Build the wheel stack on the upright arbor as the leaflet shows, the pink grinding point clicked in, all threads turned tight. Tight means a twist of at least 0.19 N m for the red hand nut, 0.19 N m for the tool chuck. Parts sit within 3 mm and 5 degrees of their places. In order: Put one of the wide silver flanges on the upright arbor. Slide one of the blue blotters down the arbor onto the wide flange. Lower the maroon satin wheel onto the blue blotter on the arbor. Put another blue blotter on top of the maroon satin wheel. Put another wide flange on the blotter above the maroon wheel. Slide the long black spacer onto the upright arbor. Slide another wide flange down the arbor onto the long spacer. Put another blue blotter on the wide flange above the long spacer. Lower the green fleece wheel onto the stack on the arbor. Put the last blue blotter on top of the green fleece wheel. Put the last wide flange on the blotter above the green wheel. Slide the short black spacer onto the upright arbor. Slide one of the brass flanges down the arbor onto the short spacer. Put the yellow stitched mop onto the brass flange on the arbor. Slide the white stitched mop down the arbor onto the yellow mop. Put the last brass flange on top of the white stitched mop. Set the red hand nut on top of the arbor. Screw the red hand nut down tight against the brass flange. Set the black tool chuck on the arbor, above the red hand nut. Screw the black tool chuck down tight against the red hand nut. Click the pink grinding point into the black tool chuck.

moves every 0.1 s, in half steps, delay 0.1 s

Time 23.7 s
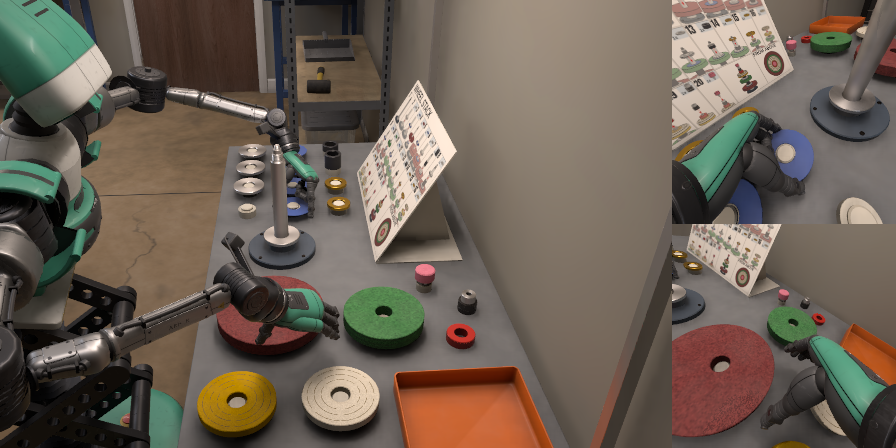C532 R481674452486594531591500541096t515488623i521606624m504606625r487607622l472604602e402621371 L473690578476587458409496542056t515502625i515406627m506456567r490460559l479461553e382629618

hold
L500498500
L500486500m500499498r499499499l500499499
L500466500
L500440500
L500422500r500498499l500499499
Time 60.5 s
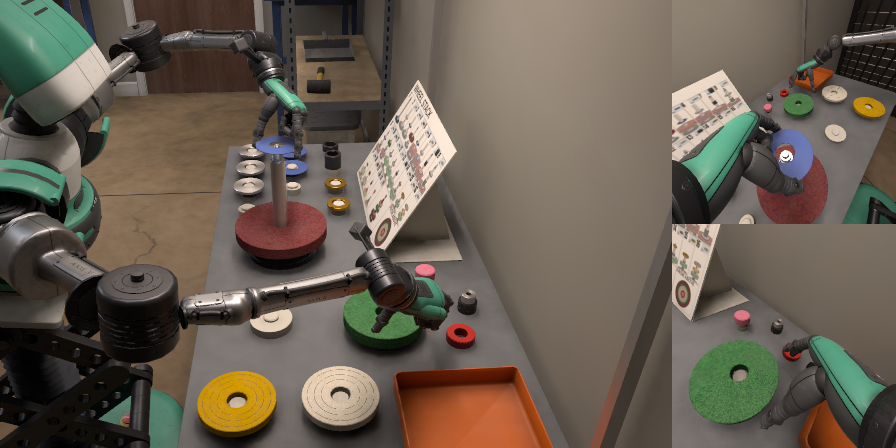C532 R530673458486594531591500541096t515488623i524605624m506606625r490540566l479539560e439619397 L469632538475587458410495543055t515500625i514404626m506455563r490457556l478458551e387602614

L498530501
L500522500
L500514500
L496510500
L495508503t499470499i502526502
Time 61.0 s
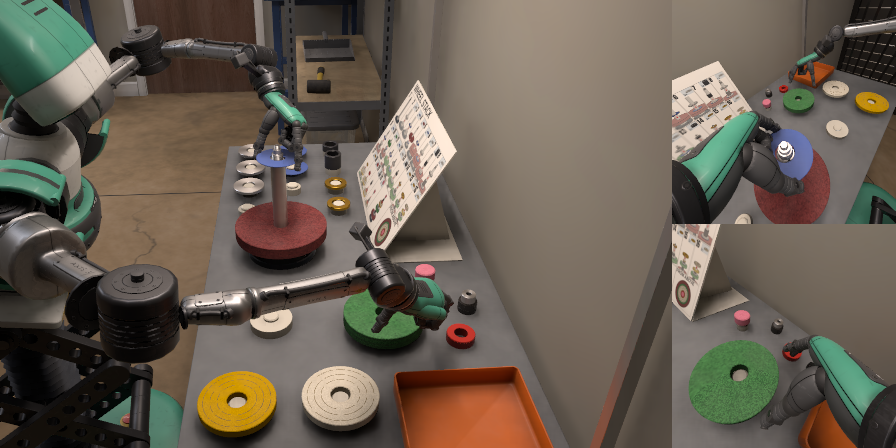C532 R530674458486594531591500541096t515488623i524605624m506606625r490540566l479539560e439619397 L469638539475587458410495543055t515500625i514404626m506455563r490457556l478458551e387604615

L499504503
L504504503
L506504499
L504502495t502472500
L499500494
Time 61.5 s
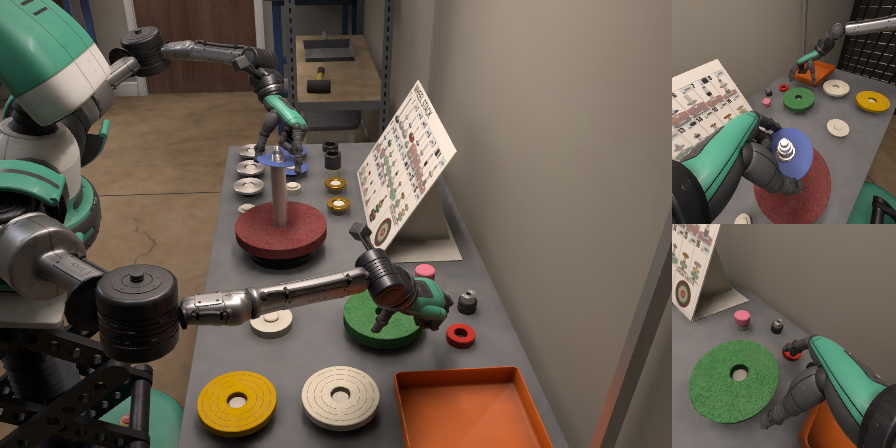C532 R530673458486594531591500541096t515488623i524605624m506606625r490540566l479539560e439619397 L469639539475587458410495543055t513500625i516403626m506455563r490457556l478458551e387604615

L495500494e498494501
R500500500 L494500501t502469499e495494503
L494500505
L497502504
L503504501t503472500
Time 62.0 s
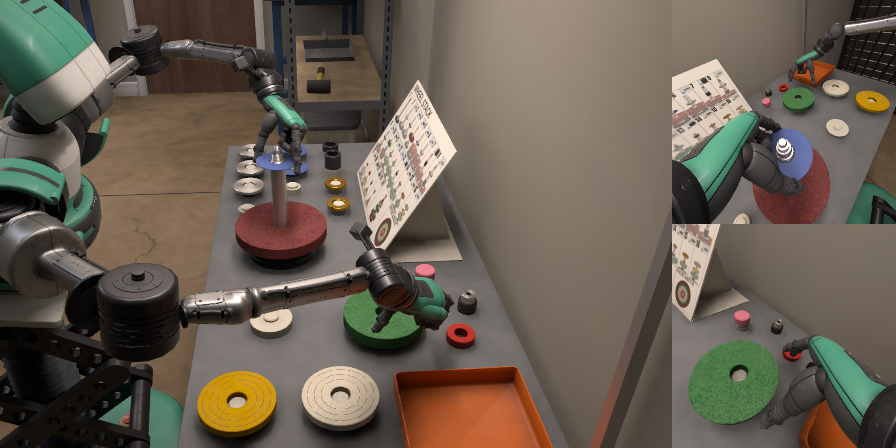C532 R530674458486594531591500541096t515488623i524605624m506606625r490540566l479539560e439618397 L468639539476587458410496543055t513499625i516403626m506455563r490457556l478458551e386604615

L502506499
L502508499
hold
L500502500
hold
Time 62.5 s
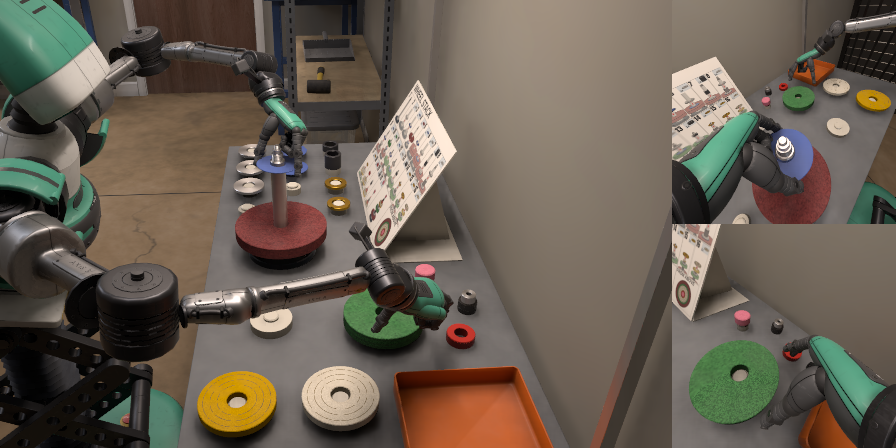C532 R530674458486594531591500541096t515488623i524605624m506606625r490540566l479539560e439618397 L468641539475587458410495543055t514500625i516403626m506455563r490457556l478458551e387604615

Lt503470499
L500502500
L500518500
L500538500
L500560500
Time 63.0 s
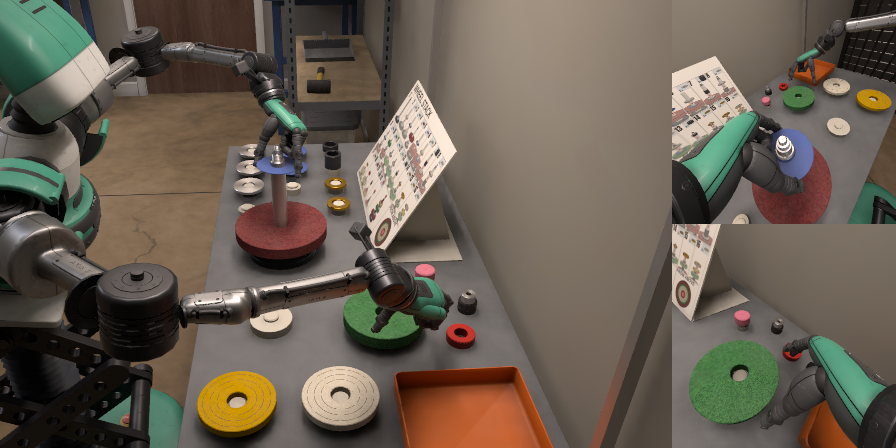C532 R530673458486594531591500541096t515488623i524605624m506606625r490540566l479539560e439618397 L468642539476587458410496543055t516499625i516403626m506455563r490457556l478458551e387605615

L500574500e500520504
L499582498e502520504
Re500498500 L499580498e505522502
L500570500
L500564500
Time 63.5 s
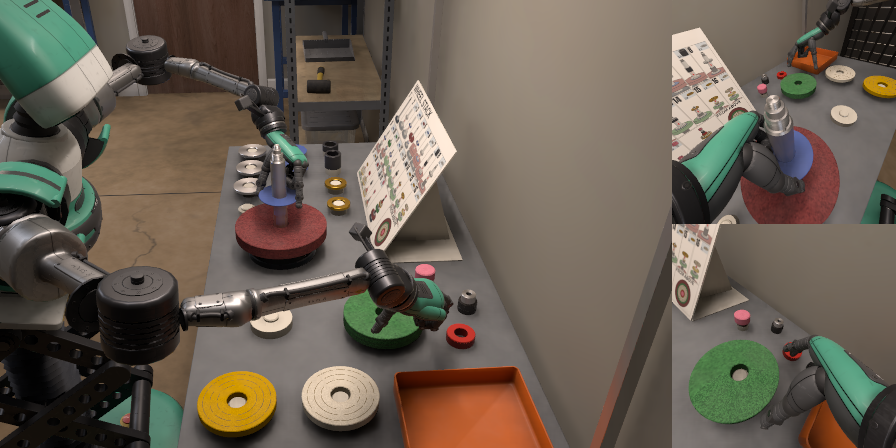C532 R530673458486594531591500541096t515488623i524605624m506606625r490540566l479539560e439618397 L468663539475587458410495543055t516500625i516403626m506455563r490457556l478458551e388611616

L500552500t500471499
L500534500t500478500i500520502
L500518500t500493501i500507502
L500508500t501500500i500499500
Lt500501500i500499500
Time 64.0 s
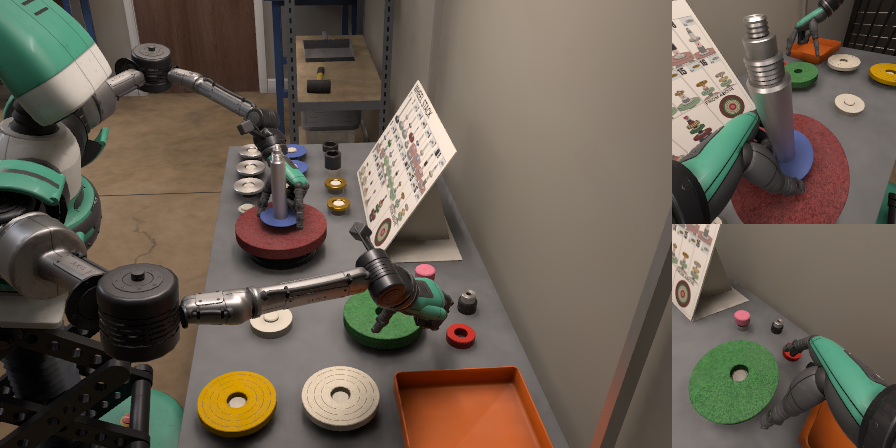C532 R530674458486594531591500541096t515488623i524605624m506606625r490540566l479539560e439618397 L468672539475587457410495543056t516500625i515402626m506455563r490457556l478458551e389615616

L499498498t500501501i500499500
Lt500501501i500499500
Lt500505499i500496499m500500502r500501501l500501501
Lt500508498i500495498m500501506r500500503
Lr500501505l500501504
